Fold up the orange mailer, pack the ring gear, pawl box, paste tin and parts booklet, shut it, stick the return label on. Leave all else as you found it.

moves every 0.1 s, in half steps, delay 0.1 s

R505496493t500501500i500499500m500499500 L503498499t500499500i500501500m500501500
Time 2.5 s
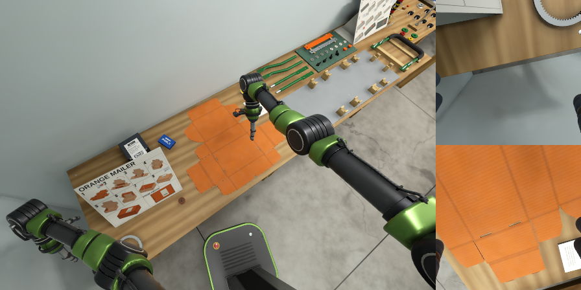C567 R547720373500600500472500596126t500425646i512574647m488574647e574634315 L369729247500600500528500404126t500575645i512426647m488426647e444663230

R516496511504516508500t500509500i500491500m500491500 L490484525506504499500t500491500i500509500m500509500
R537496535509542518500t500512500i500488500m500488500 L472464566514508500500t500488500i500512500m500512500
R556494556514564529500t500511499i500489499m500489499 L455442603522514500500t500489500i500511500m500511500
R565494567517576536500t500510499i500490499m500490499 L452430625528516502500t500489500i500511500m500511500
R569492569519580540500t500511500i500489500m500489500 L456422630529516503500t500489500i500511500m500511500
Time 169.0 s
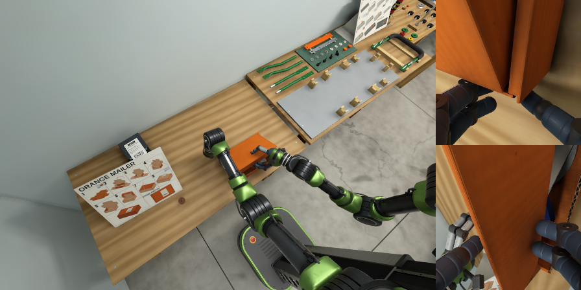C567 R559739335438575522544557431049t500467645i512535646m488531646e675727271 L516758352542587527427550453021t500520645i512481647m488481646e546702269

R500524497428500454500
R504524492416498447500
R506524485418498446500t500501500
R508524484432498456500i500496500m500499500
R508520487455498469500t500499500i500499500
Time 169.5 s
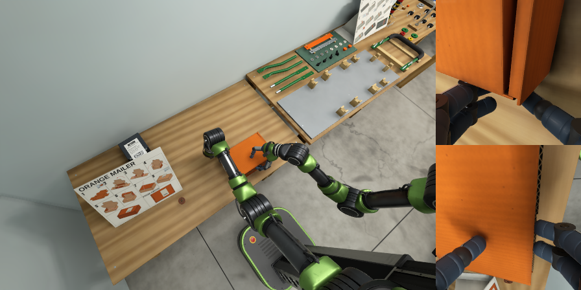C567 R560745333462591484553507416045t500469645i512532646m488531646e657726282 L516759352542587527427550453021t500520645i512481647m488481646e546702269

R508512491475498483500t500496501i500503501m500503501
Ri500503500m500503500
R505508494495500496500t500496501m500502500
Ri500501500
hold
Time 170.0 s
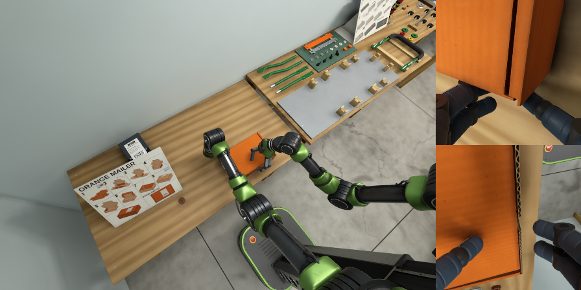C567 R561746332473590465554484417049t500466645i512532647m488533647e650725288 L516758352542587527427550453021t500520645i512481647m488481646e546702269

hold
R503512498
R503514498
R503516498
Rt500498501
R503518498
hold
Li500499499
R504516495t500496502
hold
Li500499500
R504508495t500495502 L498494501
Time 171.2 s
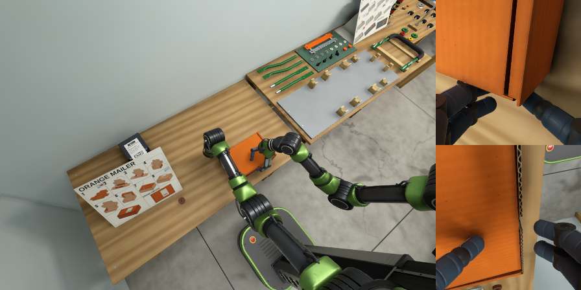C567 R561747332473590466553485417048t500467645i512533647m488533647e650725288 L516758352542587527427550453021t500520645i512481646m488481646e546702269

R504476495 L483476507i500499501
R502446503493504498500t500504501i500495500m500495500 L468454511
R495430531482520506500t500513499i500488500m500488500 L457432509
R490436560469538515500t500515499i500488500m500488500 L454418499t500504500i500497500m500496500
R487458587455556523500t500506498i500497499m500497499 L456408491500498500500
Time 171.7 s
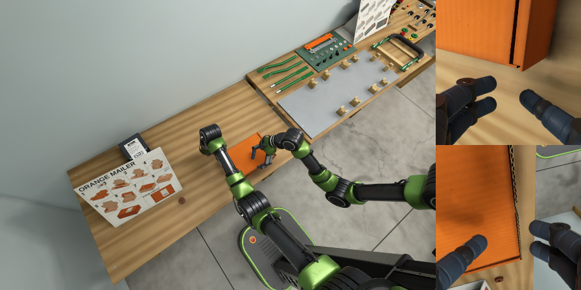C567 R560739334470588463549480415036t500473646i512526647m488526647e648724290 L511751354542587527427550453022t500520645i512480647m488481646e544699271

R485474604449566528500t500514495i500490497m500490497 L459408488500490497500
R484482614443572530500t500504499i500497500m500498500 L469420505507464490500
R484484616441574531500t500513496i500490498m500490498 L476436525513438480500
R484484616439574532500t500496502i500500501m500500501 L482448543518420474500
R484486616439572532500t500504499i500495499m500495499 L484452549517412470500
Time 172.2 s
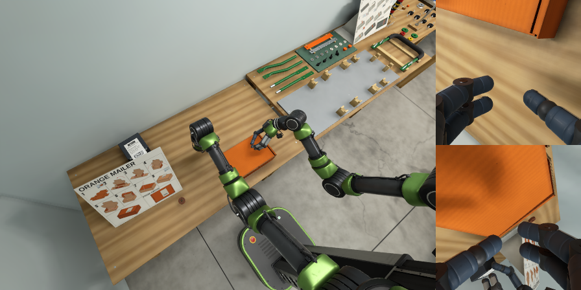C567 R556733355435562456514452413012t500487643i512516645m488516645e646721301 L504735356540582540442557441029t500524645i512477647m488477646e538695272

R485486618441572534500t500493503i500503502m500503502 L484452552516410468500
R484486616439572535500 L484450552515408466500
R486484615439570535500 L485448551512408466500
R486484615438570534500i500502500 L486444548511408464500
R487484617436570535500m500501500 L489440546508410464500
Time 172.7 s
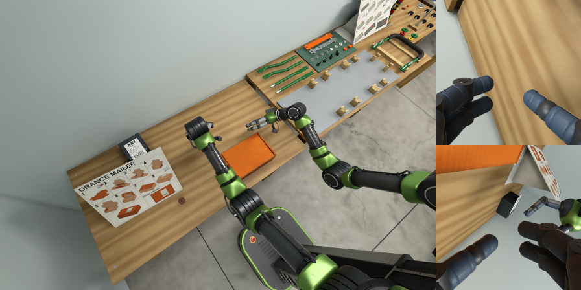C567 R552730377408530474493422437020t500481645i512518647m488518647e646719309 L500726366524570567494570429029t500524645i512477647m488477646e536694272

R484484616436568535500 L489436543504410462500
R485484618436568538500 L491432539501410462500
R485484608441562534500 L493430535499410458500
R492490576458544524500 L495428531498412457500
L497424527498412457500
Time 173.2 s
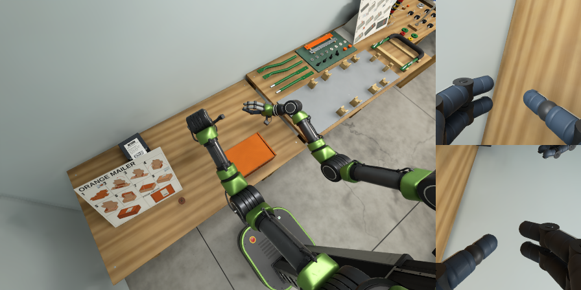C567 R548726404401501517497401486021t500480646i512519646m488519647e645715316 L497712377492566574559563450029t500524645i512477647m488477646e536691274

L498422524497412455500
R500496500498504501500 L498422521497412455500
L498420521497412455500
R500498497 L498420521498414454500
L499420518500414453500
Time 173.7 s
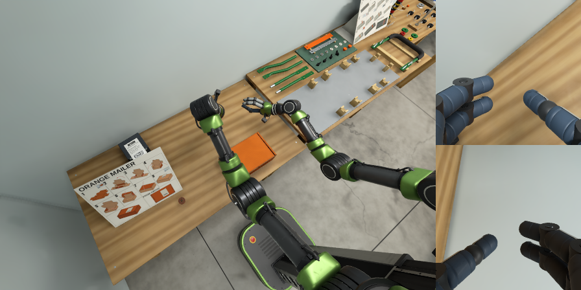C567 R548726408403499524499400492021t500480646i512519646m488519647e644714317 L496698381472573562591541492029t500524645i512477647m488477646e536685280

L499424516499420456500
L502446509502444469500
hold
L500490497501490494500
hold
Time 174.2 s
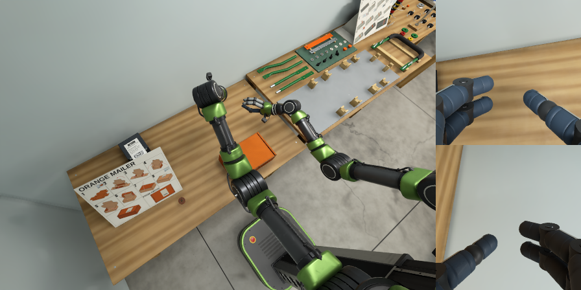C567 R548726408403499524499400492021t500480646i512519646m488519647e644714317 L495685385466582546591516538029t500524645i512477647m488477646e535677285

hold
L500500497
hold
hold
R499498496
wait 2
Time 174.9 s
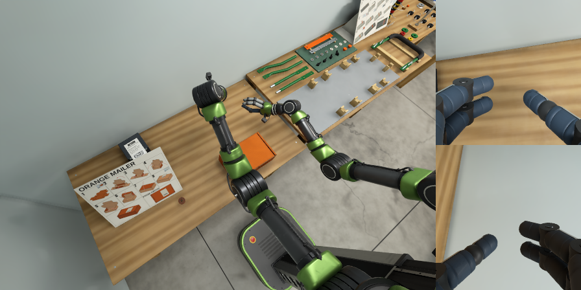C567 R548726408403499524499400492021t500480646i512519646m488519647e644714317 L495685384466582546591516538029t500524645i512477647m488477646e535677285

hold
hold
B503501504
B509502515
B518505529
B527508543
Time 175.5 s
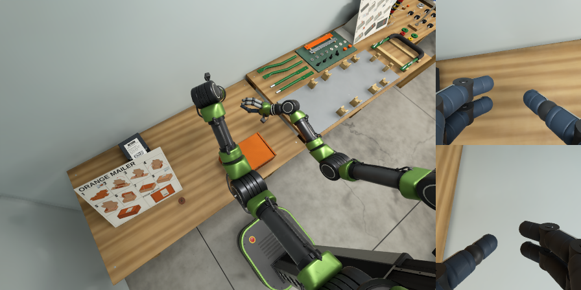C567 R546726407403498523500400492021t500480646i512519646m488519647e641714318 L494685384466582546591516539029t500524645i512477647m488477646e533677284

B536511555
B542513566
B545515572
B546516575
B546516576
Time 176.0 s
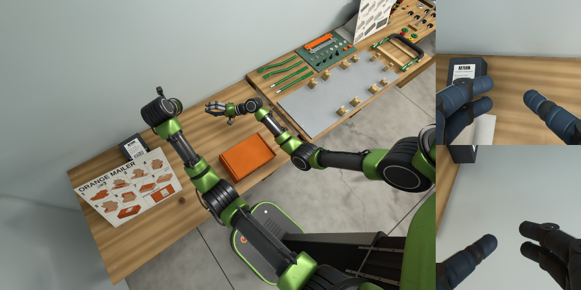C567 R492726397400499501501400492021t500480646i512519646m488519647e606714329 L446685362457582537580516557029t500524645i512477647m488477646e508677274

B545515573
B541513566
B535511557
B528508546
B520506532
